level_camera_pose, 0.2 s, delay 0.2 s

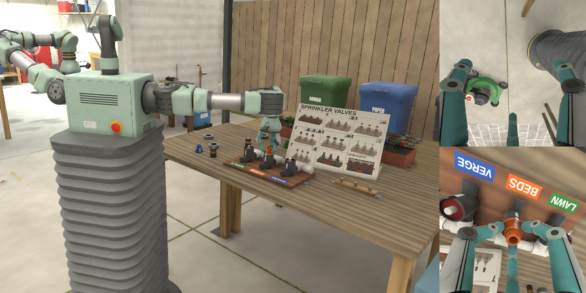R 232 538 1554, -1 100 0, -59 -1 81, 35, tips 0 -25 146, 22 13 146, -23 13 146. L -697 331 1749, 0 100 0, 97 0 -24, 142, tips 0 82 147, 71 -41 147, -71 -41 147. Base. Camera 644, 1 32 95, 100 -2 0
R558635639499600500441499581035t500500500i500500500m500500500 L326583687500600500597500476142t500500500i500500500m500500500 B500500500

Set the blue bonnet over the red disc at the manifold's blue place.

R556626640500600499437500578049t500493501i506504501m494504501
